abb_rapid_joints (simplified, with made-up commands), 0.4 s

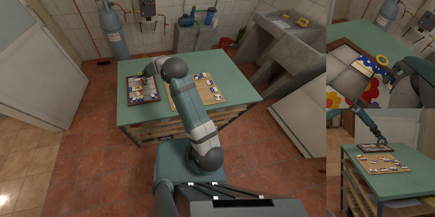R joints -25 53 80 9 17, 683 324 31, -4 18 -98, 98 20 0, 29, tips 18 18 109, 16 78 108, 7 45 63. Torso joints 608. Base. Camera 7 172 723, 50 -1 -87, -2 -100 0
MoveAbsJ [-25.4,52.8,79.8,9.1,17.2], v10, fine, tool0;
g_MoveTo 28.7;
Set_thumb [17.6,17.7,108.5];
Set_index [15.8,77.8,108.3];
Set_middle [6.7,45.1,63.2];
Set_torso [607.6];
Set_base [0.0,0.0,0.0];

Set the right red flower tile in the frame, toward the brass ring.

MoveAbsJ [-25.5,53.5,79.4,9.1,14.7], v20, fine, tool0;
g_MoveTo 13.6;
Set_thumb [17.7,40.7,99.4];
Set_index [19.8,54.8,98.3];
Set_middle [6.6,45.1,63.1];
